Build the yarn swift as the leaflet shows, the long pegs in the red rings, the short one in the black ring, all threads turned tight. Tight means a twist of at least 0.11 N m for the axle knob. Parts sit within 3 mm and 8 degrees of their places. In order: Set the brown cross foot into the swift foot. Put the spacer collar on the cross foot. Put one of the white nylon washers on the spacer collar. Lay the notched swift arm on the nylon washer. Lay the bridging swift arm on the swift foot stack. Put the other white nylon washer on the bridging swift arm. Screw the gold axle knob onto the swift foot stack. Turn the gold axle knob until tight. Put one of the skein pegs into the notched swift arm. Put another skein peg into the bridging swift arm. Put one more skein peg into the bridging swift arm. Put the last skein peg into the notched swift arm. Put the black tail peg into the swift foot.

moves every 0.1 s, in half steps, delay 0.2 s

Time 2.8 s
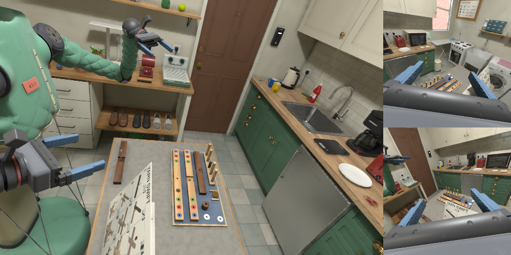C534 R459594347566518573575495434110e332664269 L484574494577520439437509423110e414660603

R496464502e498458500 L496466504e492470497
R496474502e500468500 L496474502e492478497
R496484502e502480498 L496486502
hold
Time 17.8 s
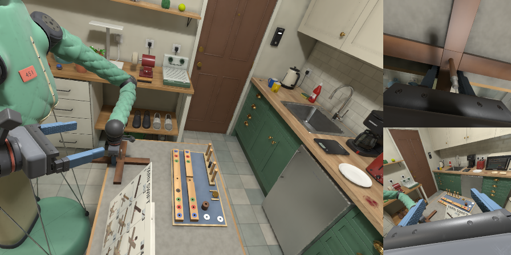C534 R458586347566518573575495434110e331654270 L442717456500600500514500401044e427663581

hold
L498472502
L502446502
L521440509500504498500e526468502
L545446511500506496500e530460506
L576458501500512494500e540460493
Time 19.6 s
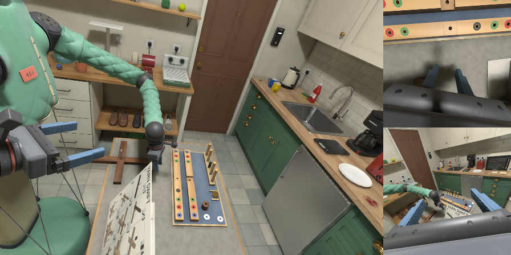C534 R459586347566518573575495434110e331654270 L503699437520598496478501403040e456644561

L597496445495520486500
L597496445495518486500
L596498443493518488500
L596498441493520488500
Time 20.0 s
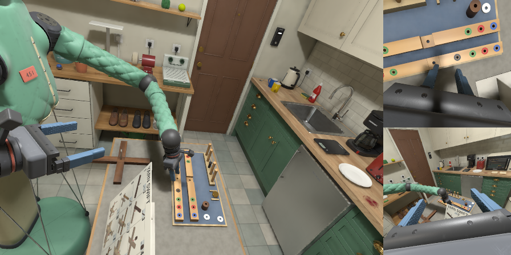C534 R458586347566518573575495434110e330654270 L523698427526596491466500406040e463641549

L594500442493520488500
L594502438493518488500
L586506440493518488500
L565508450495514490500
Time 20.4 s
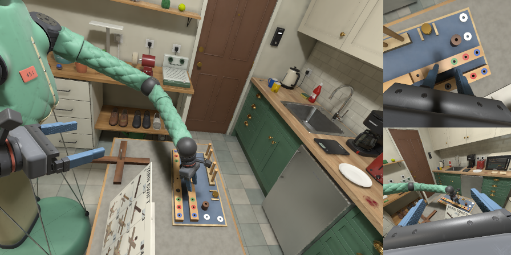C534 R458586347566518573575495434110e330654270 L544698415532593483453500412040e468638535

L540510465496510494500
L519506481
hold
hold
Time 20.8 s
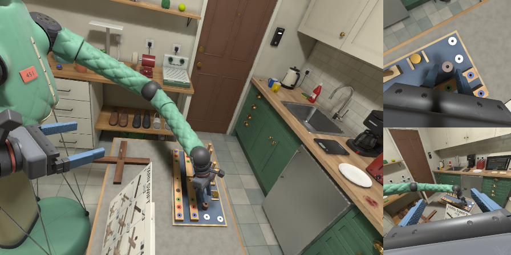C534 R459586347566518573575495434110e330654270 L561701403535591476442500418040e471638521

L496498502500500498500
hold
hold
L498514500
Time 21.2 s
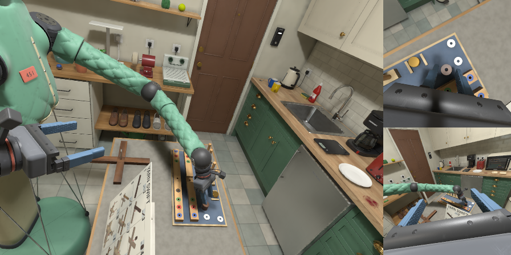C534 R458585347566518573575495434110e330654270 L562701402535590475442500419040e471638520

L498532500
L496544502
L496540502
L496532502
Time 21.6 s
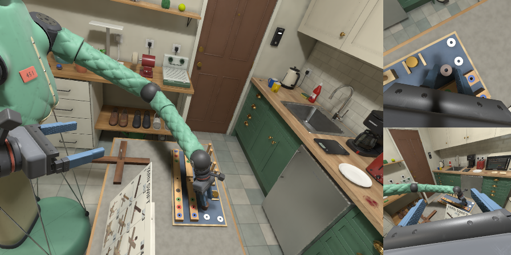C534 R458586347566518573575495434110e330654270 L562705402535590475442500419040e471640519

L498520502
hold
hold
L498496502500500500460
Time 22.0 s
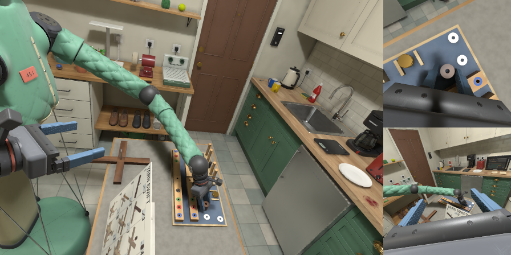C534 R458586347566518573575495434110e330654270 L562712402536590475442500419040e469643518

hold
hold
hold
hold
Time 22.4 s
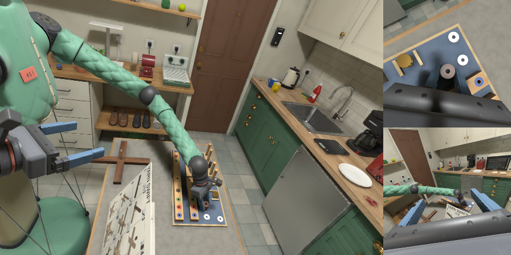C534 R458586347566518573575495434110e330654270 L562713402535590475442500419031e469643518

hold
L488470507e506486502
L475444514
R496496504 L450434527
L424442539
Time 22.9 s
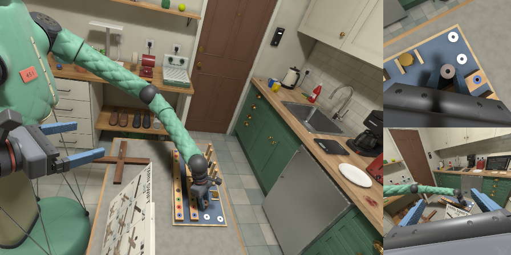C534 R459586347566518573575495434110e330654270 L561709403536590475442501419030e470642519

L409450550
L403460553
L399470553500498502500
L401476551
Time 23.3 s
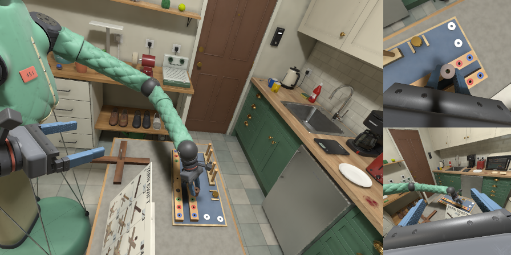C534 R458586347566518573575495434110e330654270 L545698411536590475442501419030e468639535

L399478551
L399480553e474500566
L397482555e472498566
L399484553
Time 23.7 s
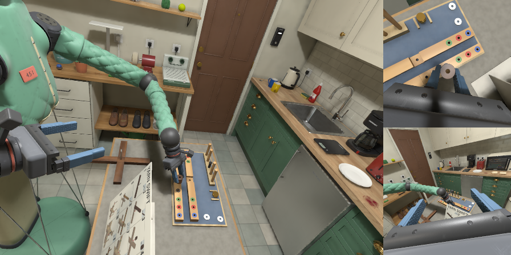C534 R458586347566518573575495434110e330654270 L524693421536590475443500418030e462640551

L397486555
L399488553
L397490553500500500500
L399492553e464502555
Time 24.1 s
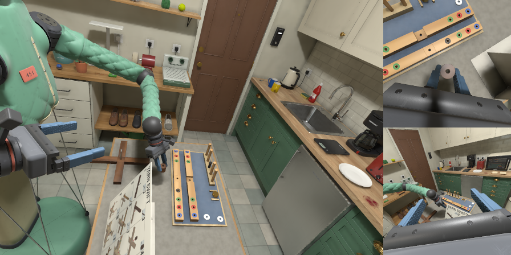C534 R458586347566518573575495434110e330654270 L503690432536590475443500418030e455640566

L397492555e462500555
L397490555e459500551
L395494553500498502500e457504551
L397498553e453506549
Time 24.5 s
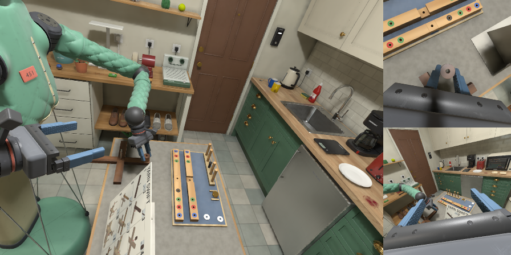C534 R458586347566518573575495434110e331654270 L482688442536590475443500418030e446641579

L399500553e451506549
L407500550e453506545
L424506539e462506535
L448508528
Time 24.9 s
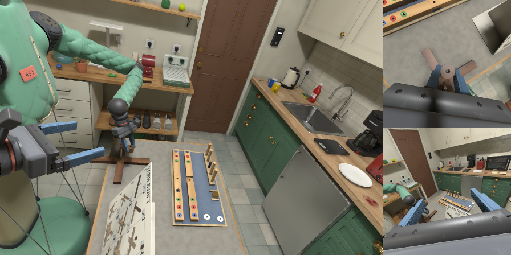C534 R458586347566518573575495434110e330654270 L461688453536590475444500417030e435642591

L473506514
L490502505
hold
hold
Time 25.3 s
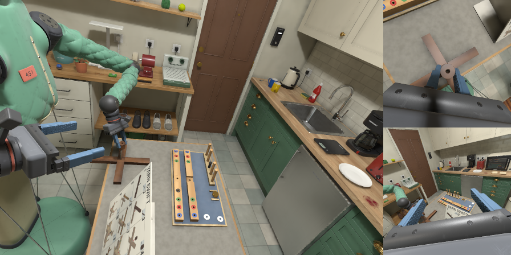C534 R458586347566518573575495434110e331654270 L451689457536590475444500417030e428643596

L496508502
L492516501
L492522501
L496520500
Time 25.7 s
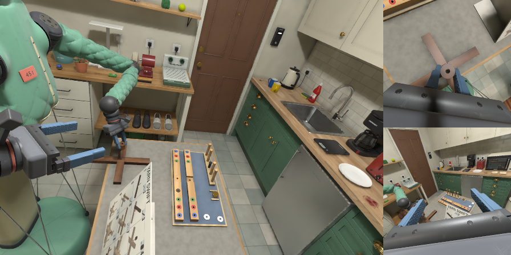C534 R458586347566518573575495434110e331654270 L451691457536590476444500417030e428643596

L500518500
L500514502
hold
hold
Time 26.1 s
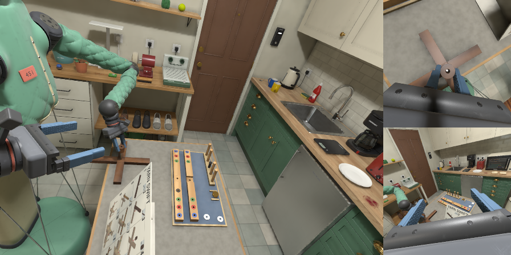C534 R458586347566518573575495434110e331654270 L451695457536590476444500417030e426646596

hold
L498518502
L498540502e492514497
L496552502e490518495
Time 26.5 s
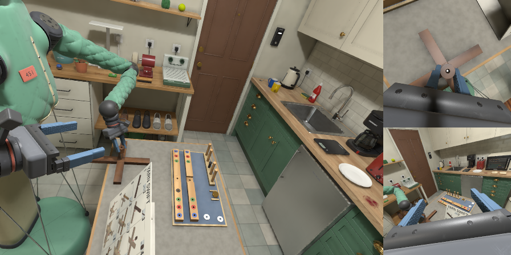C534 R458586347566518573575495434110e331654270 L451696457536590475444500417030e426646596

L498550502e492516495
L498540502
L498528502
L496514502
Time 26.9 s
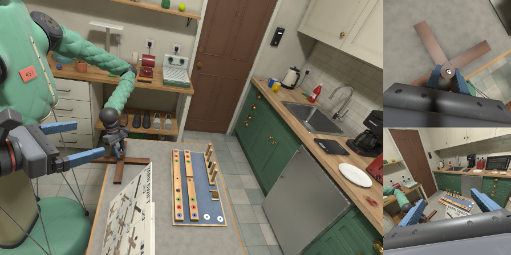C534 R458586347566518573575495434110e331654270 L451706457536590476444500417030e423650596

L498502500500500500512
L498500500500500500500
hold
hold
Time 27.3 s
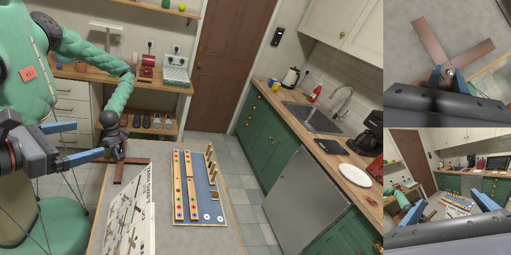C534 R458586347566518573575495434110e331654270 L451710457536590476444500417040e422651596

hold
hold
L498472502
L498446502
L498434502e522472501
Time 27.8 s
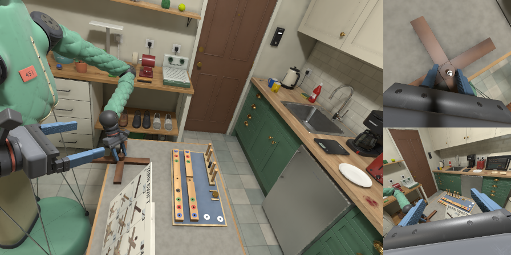C534 R458586347566518573575495434110e331654270 L451710457536590476444500417042e422651595

L502438500e526472496
L517446489e533478486
L537464478e542486471
L564478462502502502500
